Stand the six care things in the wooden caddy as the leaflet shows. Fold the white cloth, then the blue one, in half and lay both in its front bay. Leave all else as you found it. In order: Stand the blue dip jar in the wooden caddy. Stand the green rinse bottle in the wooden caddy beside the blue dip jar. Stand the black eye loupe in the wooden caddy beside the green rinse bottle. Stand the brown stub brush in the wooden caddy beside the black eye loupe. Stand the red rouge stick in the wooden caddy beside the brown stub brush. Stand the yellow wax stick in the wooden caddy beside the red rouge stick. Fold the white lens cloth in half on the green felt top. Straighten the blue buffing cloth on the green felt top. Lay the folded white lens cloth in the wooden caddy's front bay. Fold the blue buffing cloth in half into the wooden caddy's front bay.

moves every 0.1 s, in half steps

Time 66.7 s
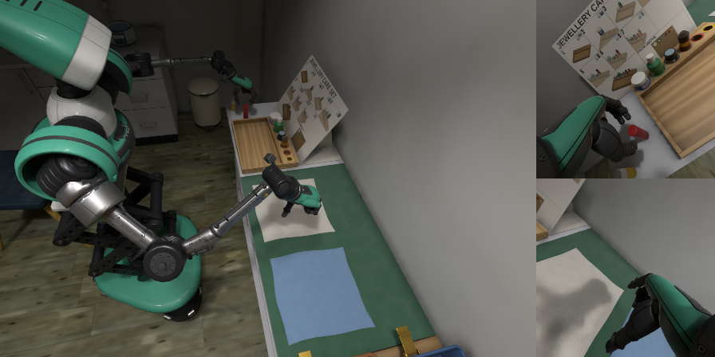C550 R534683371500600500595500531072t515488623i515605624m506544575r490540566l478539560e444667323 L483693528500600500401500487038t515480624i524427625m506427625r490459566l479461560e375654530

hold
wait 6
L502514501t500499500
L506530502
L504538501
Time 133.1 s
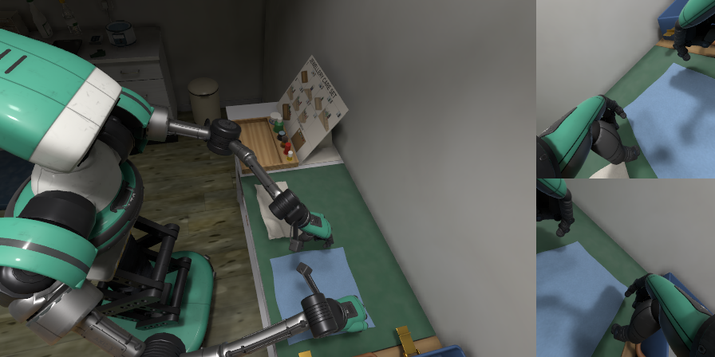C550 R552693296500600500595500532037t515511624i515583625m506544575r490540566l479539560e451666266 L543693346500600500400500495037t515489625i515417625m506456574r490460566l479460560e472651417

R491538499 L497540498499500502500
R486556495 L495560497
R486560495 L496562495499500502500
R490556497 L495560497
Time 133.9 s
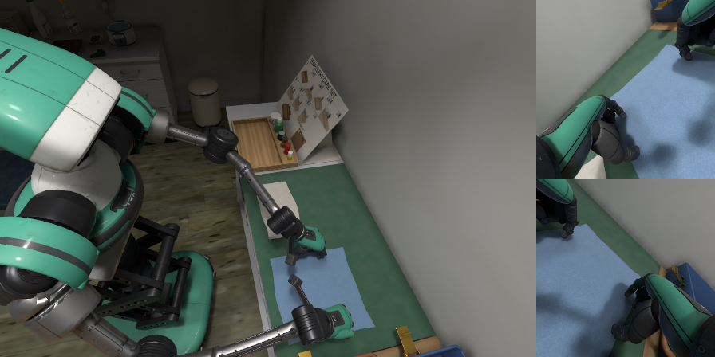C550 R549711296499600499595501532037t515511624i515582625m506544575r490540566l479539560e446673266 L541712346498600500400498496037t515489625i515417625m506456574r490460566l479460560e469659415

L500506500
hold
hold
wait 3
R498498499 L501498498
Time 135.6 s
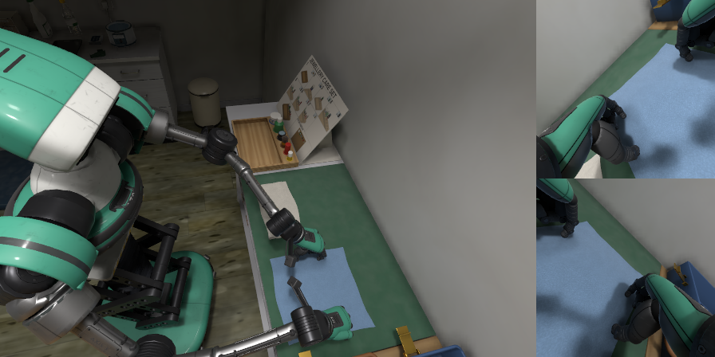C550 R549712296500600499595500532037t515511624i515582625m506544574r490540566l479539560e446673266 L542714345499600500400499496037t515489625i514417625m506456574r490460566l479460560e468659414

R500510500t500510500i501489500r500500497l501500497 L500510500
Rt500509500m500500497
Rt500507500i500492500m500500497r500500497l501501497 Lt500499500
Rm500500497r500500497 Li501501501
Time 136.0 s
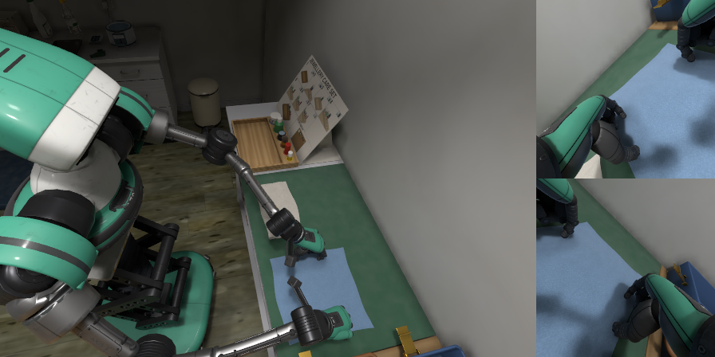C550 R549712296500600499595500532031t515514624i515578626m506544570r490540563l479540556e446673266 L542714345499600499400499495037t515489625i515417625m506456574r490460566l479460560e468659414

Rt500504500i500496500m500500497l500500498
Rt500503500r500501498l500500499
Ri500497500m500500501r500501500l500500501
Rt500502500r500501501 L500510500502500501500i501501500
Rm500500503r500500502l500500502
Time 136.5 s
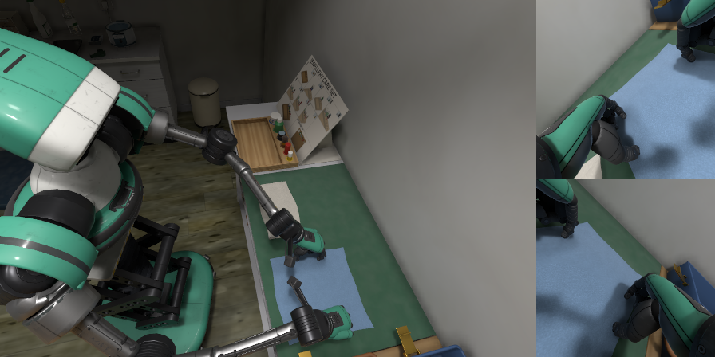C550 R549712296500600500595500532031t515514624i515578626m506544569r490541562l479540556e446673266 L542714345500600500400500495037t515489625i515418626m506456574r490460566l479460560e468659414

Rr500500502
Ri500498500m500500502r500500502l500499502
hold
Rt500501500m500500501r500500501
Rt501505499i501494499 Lt500495500i500505500
R500510497t501510499i501490499m500500498r500500498l501501498
Rt501511499i502488498m500500497r500500497
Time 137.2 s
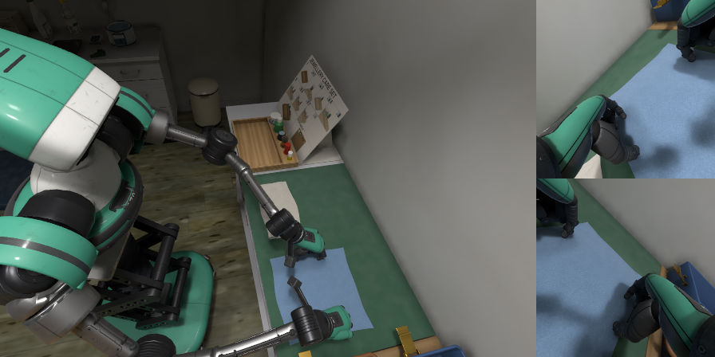C550 R549712296500600500595500532027t515517624i515576625m506544571r490541563l479539557e446673266 L542714345500600500400500495037t515489625i514418625m506456574r490460566l479460560e468659414

Rm500500497l501501497
Rt500510499i501490499m500500497r500500497
R502508501m500500497r500500497l500500498 Lt500501500
Rt500509499i500496500m500500497l500500498 Lt500501500
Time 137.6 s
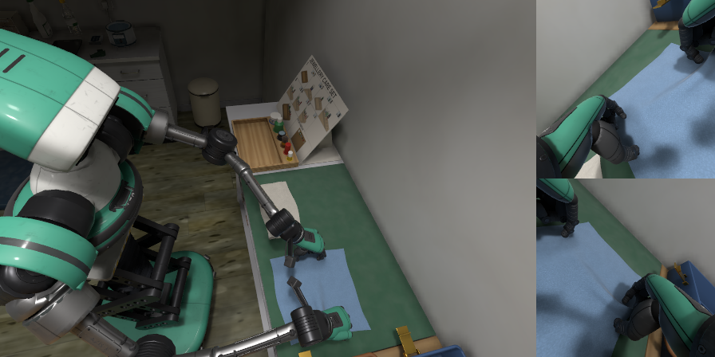C550 R549712296499600499595501532018t515521624i516565624m506544567r490541560l479540554e446673266 L542714345500600500400500495036t515489625i514418625m506456574r490460566l479460560e468659414

Rt500511498i500496499m500500497r500501497l500500498 L501508498
R502508501i500496499m500500497l500501498
R502508501501500498500t501512498i500497499m500501498l500501498 L498510499t501499500i501501500
Ri500498500m500501498r499501498 L498510499t501494500i501506500m500500499r500500499l500500499
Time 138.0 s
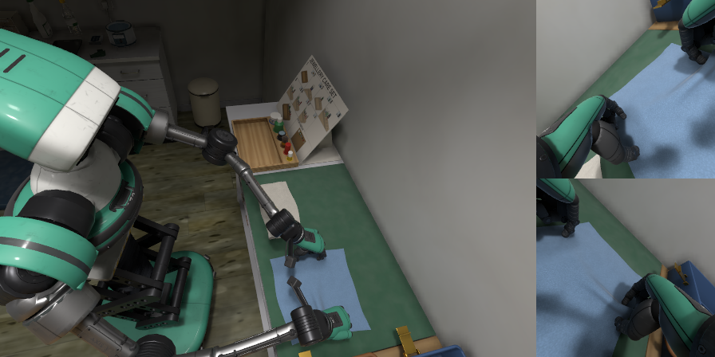C550 R549713296499600499595501532014t515524623i516560623m507544564r490541557l478541552e446673266 L542714345500600500400500495037t515489624i514418625m506456574r490460566l479460560e468659414

Rt501510499l500501499 Lt501490499i501510499m500500497r500500497l500500497
R503508502i500498500r499501499 Lt501489499i501511499
Rt501510499r500501499 Lt501490499i502511499m500500497r500500497
Ri500497499 Lt500491499i501511499m500500497r500500497l501500498
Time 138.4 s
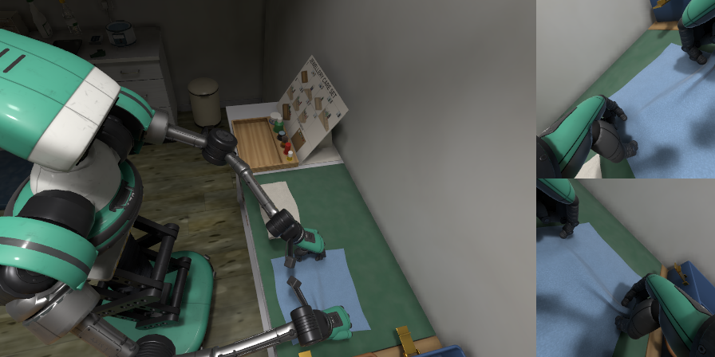C550 R549712296499600499595501532012t515525624i516559623m507545563r490543556l478542551e445673266 L542714345500600500400500495025t515480624i515424625m506456571r490460562l479460557e468659414

R503508502t501511498 Lt500492499i501511499m500500497l501499498
Ri500497500 L500510497i501510499m500500497r500500497l501499498
R503508502t501511498 Lt500495500i501510499m500500497r500500497l500500498
L497510498499500502500t500496500i501510499m500500497l500500498
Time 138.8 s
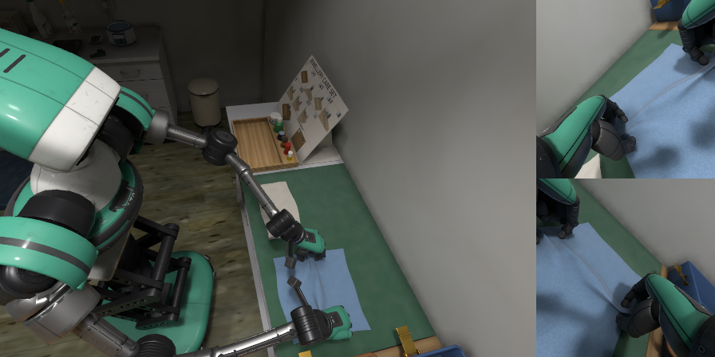C550 R549712296499600499595501532007t514529624i516556623m507545562r490543556l478542551e446673266 L542714345500600500400500495016t515473623i515429625m507456567r490460559l479460554e468659414

Rt501510498i500498499 Lt500496500i501510499m500500497r500499497l500500498
Ri500497499 Lt500495499i501510498m500500497l500499498
R503506502t501509498 Lt501495499i502510498m500499498
Lt501494499i501509498m500499498r499499499l500499499
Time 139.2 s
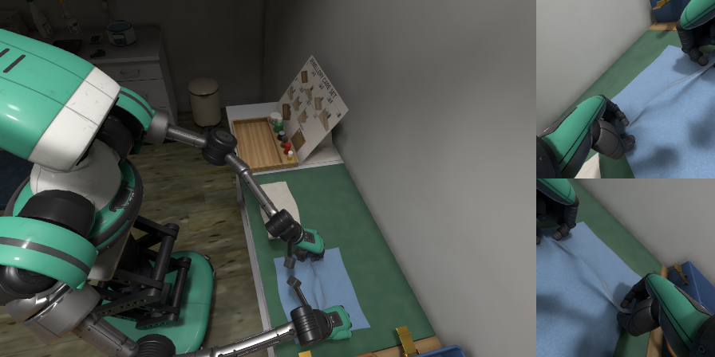C550 R549713296499600499595501532001t515533623i517554622m507545562r490543556l478542551e446673266 L541714345500600500400500495008t514470623i516439623m507456564r490459557l479459552e468660414

R503506502 Ll500499499
Rt501506499i500499500 L503510500i500503500r499498499
R502508501 Lt501495499
Ri500498500 Lt501494499i500503500
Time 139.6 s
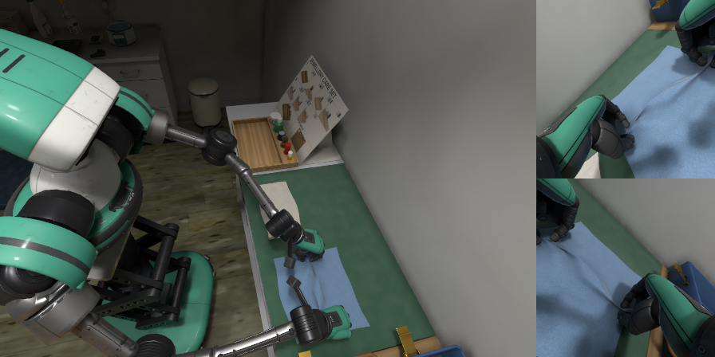C550 R549713296499600500595501532000t514535623i517554623m507545562r490543556l478542551e445673266 L541714345500600499400500496006t514469623i516442623m507455562r490457556l478458551e468660414

Rt501506499
Lt502493499i500503499
Ri500497500
Rt501506498 Lt502493499i500503500
Rt502507498 Lt502493499
Ri501496499 Lt502492499i500502500
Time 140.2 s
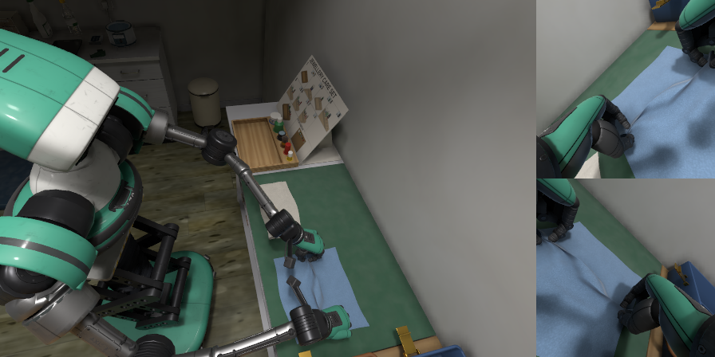C550 R549713296499600500595501532000t514536623i517553624m507545562r490543556l478542551e445673266 L541714344499600499400499496003t514468623i516445623m507455562r490457556l478458551e468660414

Rt502512497i501492497 L504508501t502487497i501507498
R503506502t502514496i502490496 L504506501t503484495i502510496
Rt502515496i502490496
Rt502514495 Lt502488496i501508497
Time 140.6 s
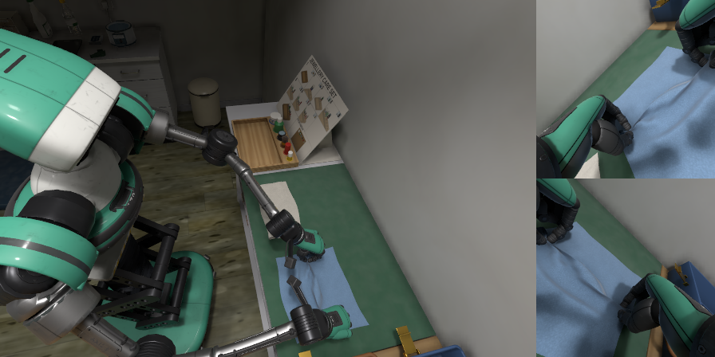C550 R549713296499600500595501532000t515537623i518552624m507545563r490543556l478542551e445673266 L542714344500600500400500495000t515463622i517448623m507455562r490457556l478458551e468660414

R502504501t502515495
Ri501489495
Lt502488496i501509497
hold
Li502509497
L500504500t502487496
L500502500i502509496
R503500500 L500500500i501510496
R502498501 L500496500
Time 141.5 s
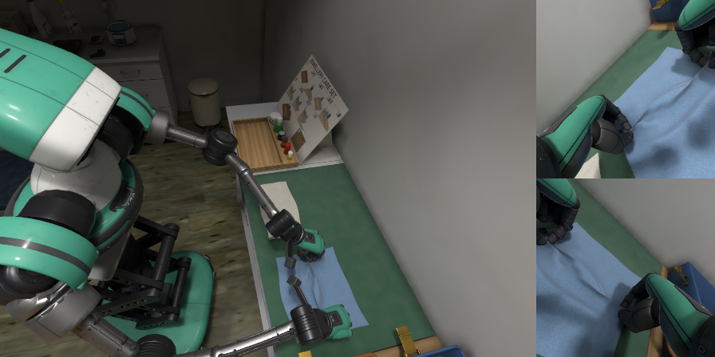C550 R549712296499600500595501532000t514537623i517552624m507545563r490543556l478542551e445673266 L542714344500600500400500495000t515462623i517448623m507455563r490457556l478458551e468660414

R500492500 L500490500t502487495
R500484500 L500480500
R500474500 L500470500t502486495
R500464500 L500462500
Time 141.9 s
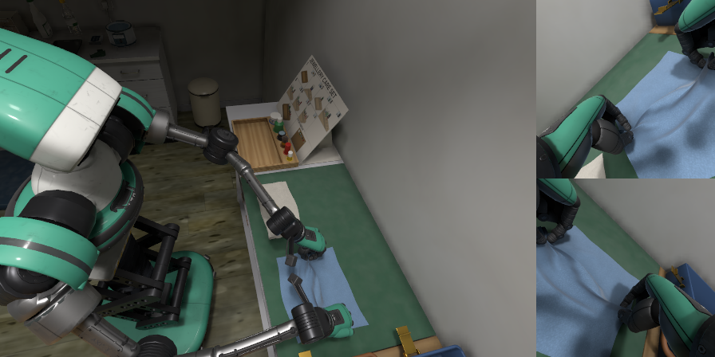C550 R549709296499600500595501532000t514538623i517552624m507545563r490543556l478542551e446673266 L542710344500600499400500495000t514462623i517448623m507455563r490457556l478458551e469659414

R500460500 L499456502
R500460500 L499454502i502511496
R500462500 L499458502
R500476500 L500474500
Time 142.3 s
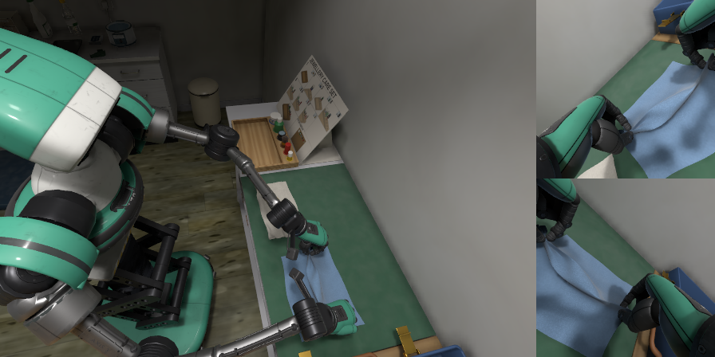C550 R549701296500600500595501532000t514538623i517552624m507545563r490543556l478542551e447671265 L542701345500600499400500495000t514463623i517448624m507455563r490457556l478458551e470656415

hold
R499500502
Lt502485495i502511495
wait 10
R511482505 L511482505
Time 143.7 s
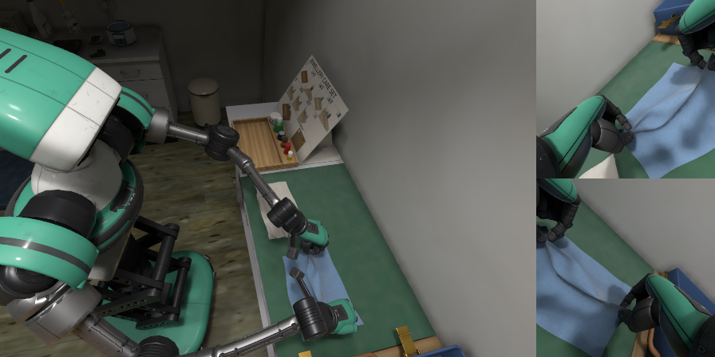C550 R549701296499600500595501532000t514538623i517552624m507545563r490543556l478542551e447670265 L542701345500600500400500495000t515462623i517447624m507455563r490457556l478458551e470655415

R525464513 L522462513
R536446518500498500500 L533446519500498500500
R539442521 L536442521e514464498
R541436522500498500500 L539438521500498500500
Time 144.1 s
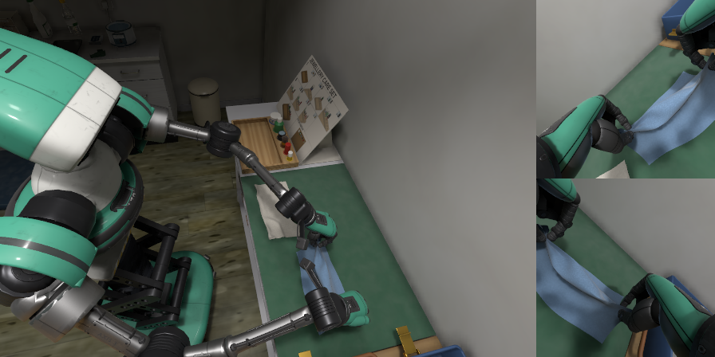C550 R555692300499600500594501533000t514538623i517552624m507545563r490543556l478542551e454665269 L547692348499600499400499494000t515462623i517447624m507455563r490457556l478458551e472651415

R543438523 L540436524501498498500
R543438523500498500500 L538438522501496498500
R536442521 L532444520
R514460515500498497500 L505468513500498500500
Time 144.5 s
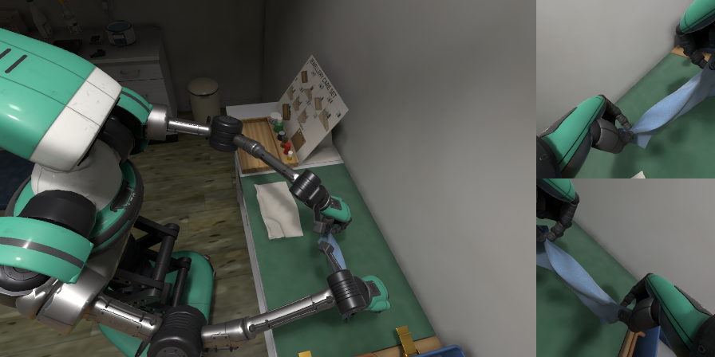C550 R563680304498600500594502534000t514538623i517552624m507545563r490543556l478542551e463654276 L555680352500600500400500492000t515462623i517447624m507455563r490457556l478458551e474644413

R484486506500498497500 L473496503
R456514496 L447522494
R442528488 L439534489
R439540486 L439542489e490524525
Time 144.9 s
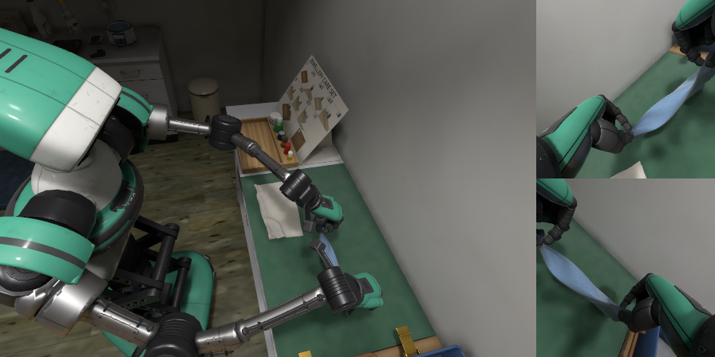C550 R557680304500600499594500535000t514538623i517552624m507545563r490543556l478542551e458660272 L547682352500600500400500492000t515462623i517447624m507455563r490457556l478458551e473647418

R442542488 L445542488
R448544490 L450542491
R451544492 L454542489
R454544492 L457542491
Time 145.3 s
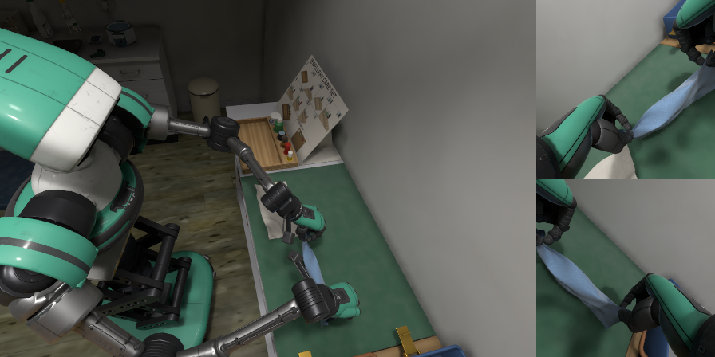C550 R547689302500600500594500535000t514538623i517552624m507545563r490543556l478542551e449669265 L537691349500600500400500492000t514462623i517447624m507455563r490457556l478458551e470652421

R455544490 L459542493
R458542490 L459542493
R460542491499498502500 L460544491
R459544493 L460542491
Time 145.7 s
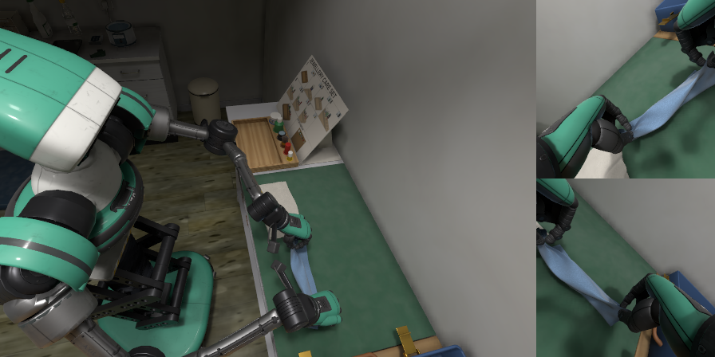C550 R538698300500600500594500535000t514538623i517552624m507545563r490543556l478542551e440674260 L529699347500600500400500492000t514462623i517447624m507455563r490457556l478458551e468657423

R459544493 L459544493
R457546491 L459544493
R459546493 L460546491e489518502
R463546493 L466544493499498502500e489516502
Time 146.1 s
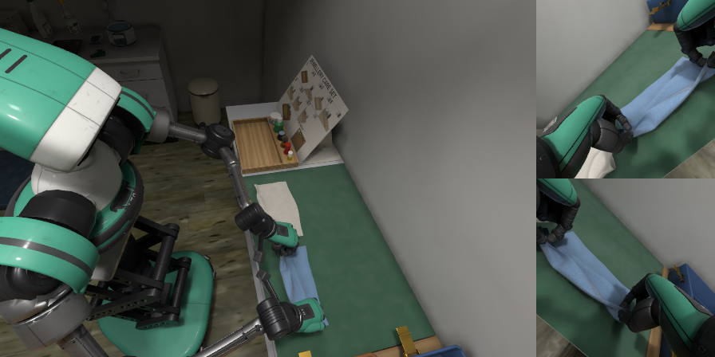C550 R530707298500600499594501535000t514538623i517552624m507545563r490543556l478542551e432678257 L521708346500600500400500492000t514462623i517447624m507455563r490457556l478458551e465662424

R470540493 L472538495e490516500
R481526496 L482524497e493512500
hold
L500502500
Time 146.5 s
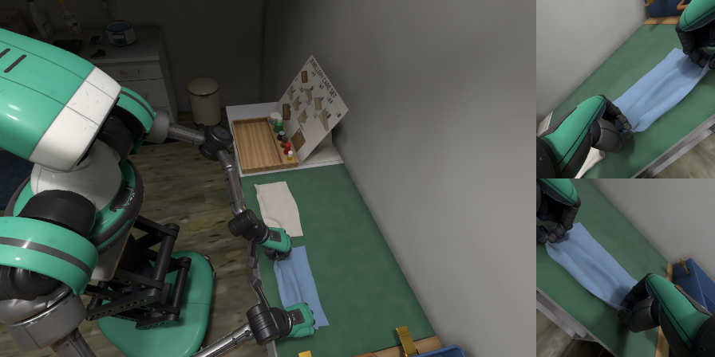C550 R526712297500600499594500535000t514538623i517552624m507545563r490543556l478542551e427679255 L517713345499600500400499492000t514462623i517447624m507455563r490457556l478458551e464664424

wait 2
R500502500
hold
R500500500t502507497i501496498m500500502r500499502l500499501 L500500500t502493497i500504498m500500502r500501502l500501501
Rt501493500i499510501m500499507r500498506l501499503 L500498500t501507500i498490501m500501507r500501503l501502505
R500498500t501484501i498520502m500499510r500497507l501497506 L500496500t501517501i498481502m500500507r500502508
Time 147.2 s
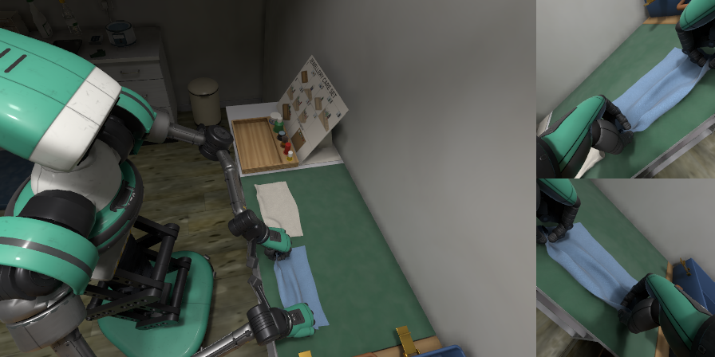C550 R526713297499600499594501535000t515536623i517556624m507544567r490541559l478541553e427679255 L517713345499600500400499492000t515464623i516444624m507456567r490458558l478460554e464664424

R500494500t501481502i498521502r500499508l501498507 L500494500t501519502i498479502m500501509r500501505l500501504
R502484501t500487501i499518501m500500505 L500484500t500513501i499487501
R502472501i500510500 L500472500r500500502l500500502
R500448500t500499500i500502500l500500501 L500446500
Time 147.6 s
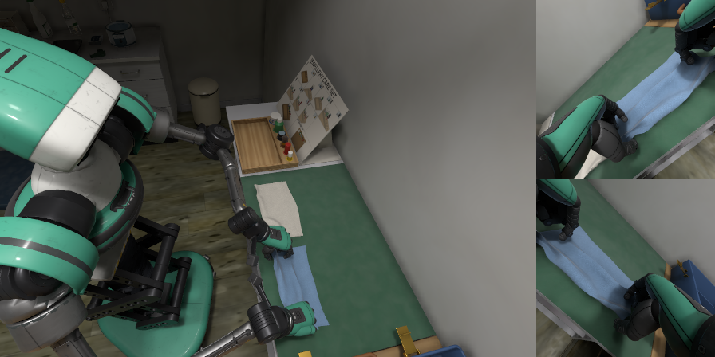C550 R526709297499600499594501535025t515520624i515577625m507543574r490540565l479539559e428679255 L517710345499600500400499491023t515480624i515426626m507457574r490459563l478460557e464663424

R495428497500502500500i500498500l500500501 L498426499501502498500r500500502
R484420481500510500500i500497500 L497414483501510498500r500500502l500500501e520466492
R472428463500520500500i500498500 L494424467502520501500l500500501e522466484
R460456447500528500500 L494450449502528501500e517476476
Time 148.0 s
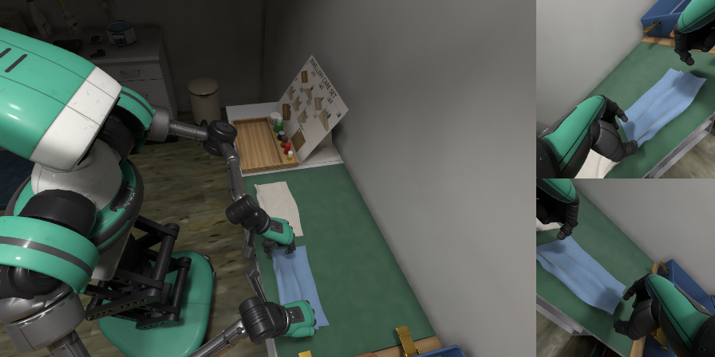C550 R522694292500600499596500527024t515520624i515574625m507543574r490541566l479539560e428675251 L516694341499600500400499500023t515480624i515426626m507457574r490459565l478460558e468658423

R456482441500530500500 L492480445502532501500e511488474
R460498449502526501500e454492467 L493498451500528500500e508494479
R471500465500520500500 L494500464500520500500l501501501
R486500482 L498500482498510499500
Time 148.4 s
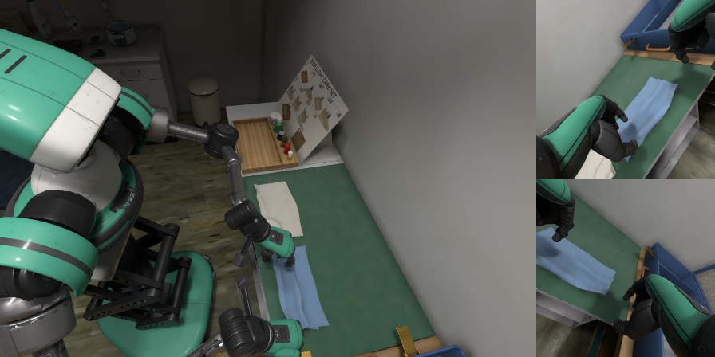C550 R515693283500600500599500510023t515520624i515574625m507543574r490541566l479539560e419674245 L515693331499600501402499517023t515480624i515426626m507457574r490459566l478461559e469656418

L499498494498504499500
hold
hold
L500500500
B500502501
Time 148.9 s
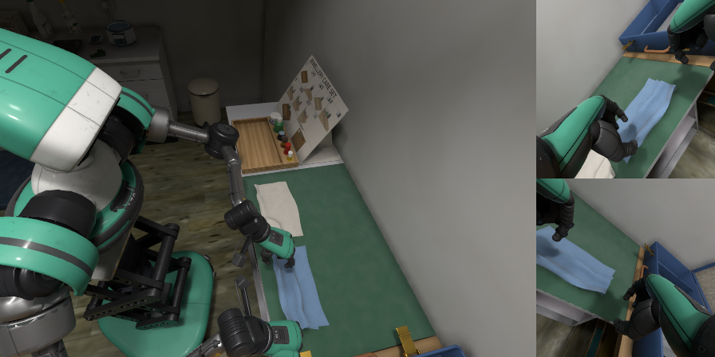C550 R515693283500600500600500510023t515520624i515574625m507543574r490541566l479539560e419674245 L515693331500600500402500518023t515480624i515426626m507457574r490459566l479461560e470656418

B498509507
B495521514
B491532522
B489542529
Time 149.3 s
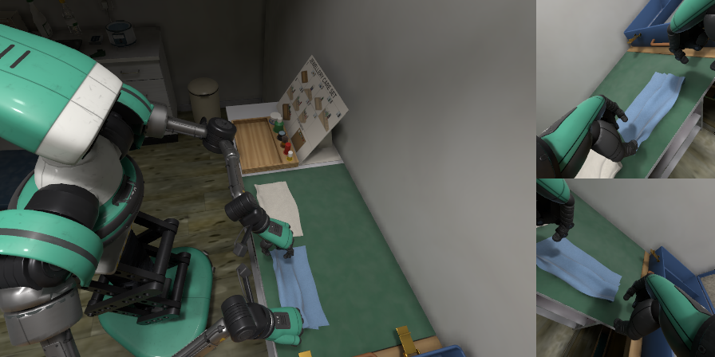C550 R516694293500600500599500513023t515520624i515574625m507543574r490541566l479539560e421674253 L515693342500600501401499515023t515480624i515426626m507457574r490459566l479461560e466656428

B487549535
B485555538
B484557539
B484557540
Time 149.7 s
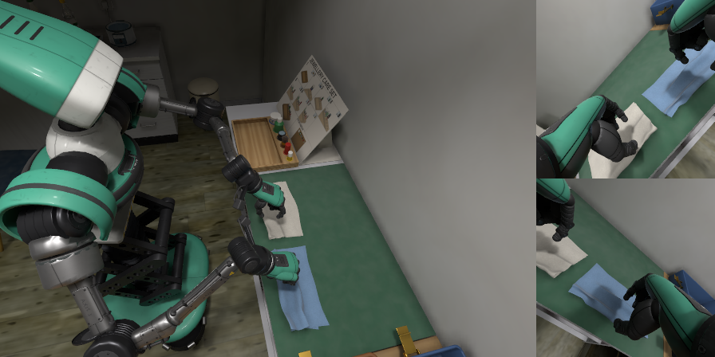C550 R516694329500600500597500523023t515520624i515574625m507543574r490541566l479539560e426674278 L510693377500600500400500505023t515480624i515426626m507457574r490459566l479461560e453656456

B485554538
B487549534
B489541529
B492532523
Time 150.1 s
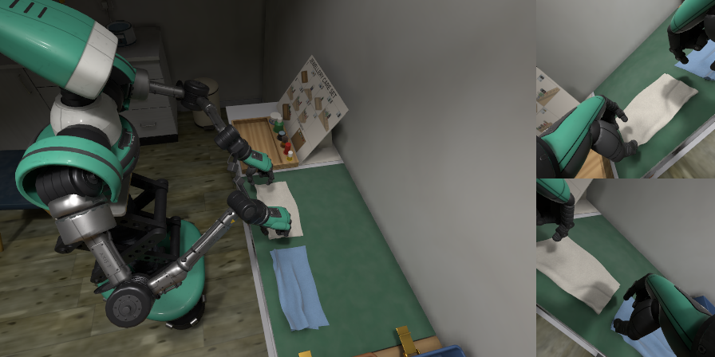C550 R513693362500600499595500533023t515520624i515574625m507543574r490541566l479539560e428674302 L502693409500600500400500495023t515480624i515426626m507457574r490459566l479461560e438656482

B495521515
B498510506
hold
hold
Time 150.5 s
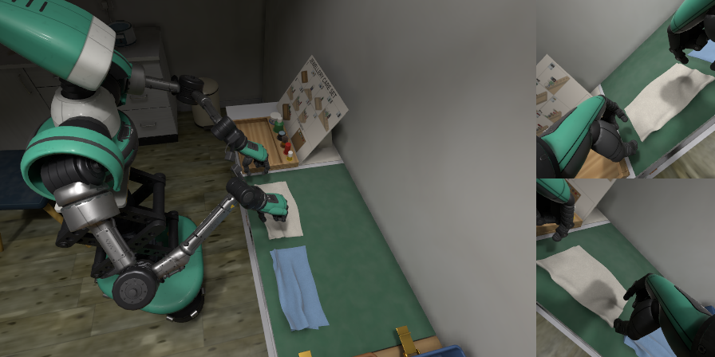C550 R512693370500600499594500535023t515520624i515574625m507543574r490541566l479539560e428674308 L499693417500600500400500492023t515480624i515426626m507457574r490459566l479461560e433656489

hold
hold
hold
hold
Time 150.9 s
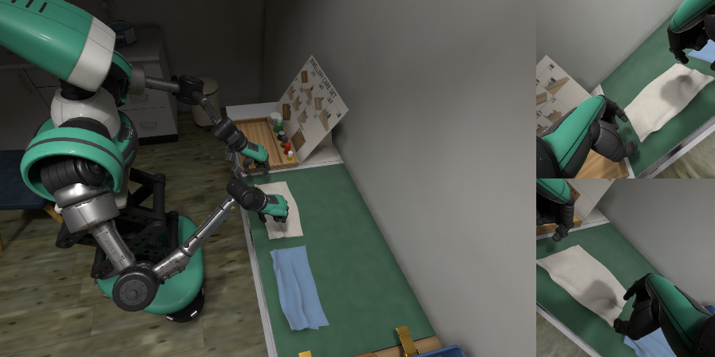C550 R512693370500600500594500535023t515520624i515574625m507543574r490541566l479539560e428674308 L499693417500600500400500492023t515480624i515426626m507457574r490459566l479461560e433656489

hold
R495518497 L496518495
R489536495501500498500 L493540493500500497500
R484554491 L490558490
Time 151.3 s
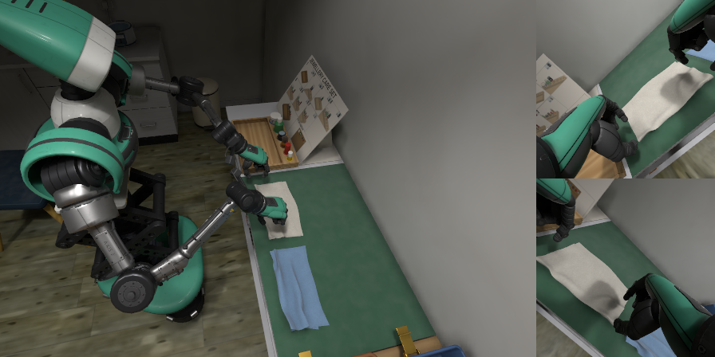C550 R511697369500600500594500535023t515520624i515574625m507543574r490541566l479539560e426675308 L499697416500600500400500492023t515480624i515426626m507457574r490459566l479461560e432658488

R485558490502502497500 L487562491500500497500
R487558491 L490558490500502497500
R492550494 L493552493
R495540497 L498542496500500497500
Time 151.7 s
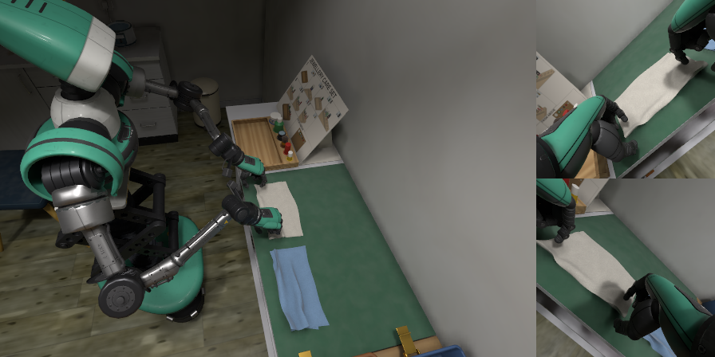C550 R508708367502600501594498534023t515520624i515574625m507543574r490541566l479539560e420677306 L497708414502600500400502493023t515480624i515426626m507457574r490459566l479461560e430663487

R497530500 L498532499
R499516502 L497518500e499502502
R500506500 L500506500
hold
